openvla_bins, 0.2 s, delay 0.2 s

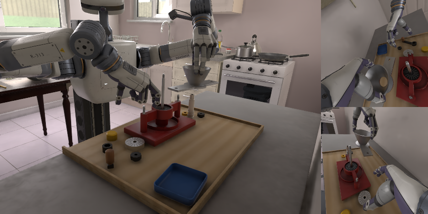R -70 -17 666, -4 75 66, 100 2 4, 91, tips 15 -6 124, 24 99 125, 6 100 126, -10 40 66, -21 40 59. L 124 -134 779, -4 94 35, 0 -35 94, 87, tips 15 4 124, 24 -99 125, 7 -98 125, -10 -43 56, -22 -42 51. Base. Camera 1210, 3 -94 -34

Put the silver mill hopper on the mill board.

146 122 160 128 128 128 240 128 128 128 128 128 128 128 128 128 128 128 128 128 128 128 146 157 138 127 134 131 193 128 128 128 128 128 128 128 128 128 128 128 128 128 128 128 128 128 128
